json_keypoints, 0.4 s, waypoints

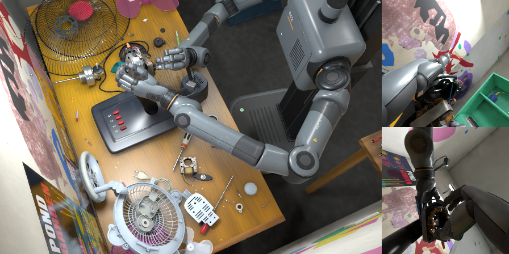R 606 26 352, 97 11 24, -26 44 86, 58, tips 16 6 124, 27 80 125, 6 80 124, -13 41 64. L 669 39 412, 16 -99 1, -95 -16 -27, 0, tips 67 -95 79, 27 -81 104, 6 -85 111, -16 -79 105. Base. Camera 676 656 1384, -12 -36 -93, -98 22 4
{"right": {"points": [490.3, 12.6, 323.3, 616.2, 8.6, 318.5, 595.9, 43.0, 385.1], "thumb": [15.8, 5.9, 123.8], "index": [26.6, 80.1, 124.9], "middle": [5.6, 79.9, 124.2], "ring": [-13.2, 40.7, 63.6]}, "left": {"points": [649.5, 157.2, 411.0, 659.3, 37.2, 409.5, 678.3, 40.4, 414.8], "thumb": [66.9, -94.7, 79.3], "index": [27.2, -80.8, 104.4], "middle": [5.6, -84.6, 110.9], "ring": [-15.8, -78.7, 105.4]}, "base": [0.0, 0.0, 0.000]}

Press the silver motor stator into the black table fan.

{"right": {"points": [481.6, 11.3, 321.3, 612.3, -8.3, 305.9, 582.2, 57.9, 394.8], "thumb": [16.7, -12.4, 121.9], "index": [29.0, 102.3, 125.1], "middle": [5.6, 102.4, 124.3], "ring": [-13.2, 40.8, 65.6]}, "left": {"points": [649.2, 157.1, 411.3, 659.1, 37.1, 409.8, 678.1, 40.3, 415.1], "thumb": [66.7, -95.2, 79.1], "index": [27.5, -81.5, 104.7], "middle": [5.6, -85.0, 110.8], "ring": [-15.7, -78.8, 106.1]}}
